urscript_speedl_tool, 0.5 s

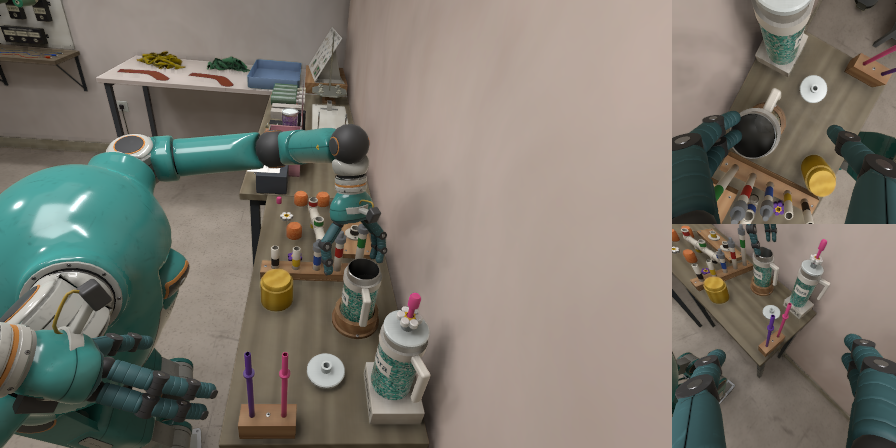R -164 413 266, 61 67 43, 72 -25 -65, 126, tips 0 -75 146, 12 74 147, -12 74 147. L 80 497 584, 13 95 -27, -88 -1 -47, 95, tips 0 57 145, 12 -55 147, -12 -56 146. Base. Camera 718, 5 57 82, 100 -9 0

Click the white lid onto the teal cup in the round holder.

speedl(in_tool([0.000, 0.000, 0.000, 0.00, 0.00, 0.00]), a=5) # right
rq_move(0) # right
set_thumb([0.000, 0.000, 0.000]) # right
set_index([0.000, 0.000, 0.000]) # right
set_middle([0.000, 0.000, 0.000]) # right
speedl(in_tool([0.097, 0.155, 0.126, 0.21, -0.06, -0.64]), a=5) # left
rq_move(62) # left
set_thumb([0.000, 0.000, 0.000]) # left
set_index([0.000, 0.000, 0.000]) # left
set_middle([0.000, 0.000, 0.000]) # left
set_base([0.000, 0.000, 0.000])
